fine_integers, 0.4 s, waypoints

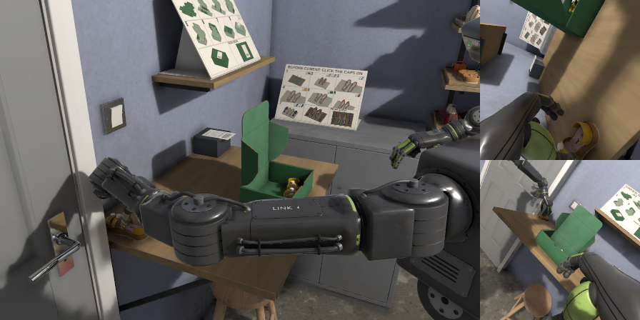R 347 -241 1053, 18 29 -94, 54 77 34, 72, tips 15 3 124, 24 90 126, 6 90 125, -10 40 66, -22 39 59. L 600 486 991, 40 11 -91, -47 88 -10, 62, tips 15 -8 124, 23 -85 126, 6 -85 125, -10 -40 66, -22 -39 59. Base. Camera -243 696 1515, 78 -48 -41, -52 -86 1
34707,-24100,105328,8970,28751,5150,7222,1540,297,12445,2382,9007,12568,636,9032,12497,-975,4045,6648,-2151,3871,5930,60013,48554,99136,-6895,26251,133,6162,1514,-837,12446,2349,-8501,12561,619,-8498,12520,-975,-4034,6611,-2151,-3908,5906,0,0,0

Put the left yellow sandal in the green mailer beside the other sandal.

34914,-23758,105328,8990,28744,5126,7136,1543,307,12446,2383,9067,12566,638,9035,12493,-977,4047,6659,-2136,3884,5974,59360,48247,98936,-6902,26279,104,6157,1527,-815,12445,2347,-8519,12561,616,-8515,12522,-977,-4033,6614,-2124,-3902,5873,994,763,2
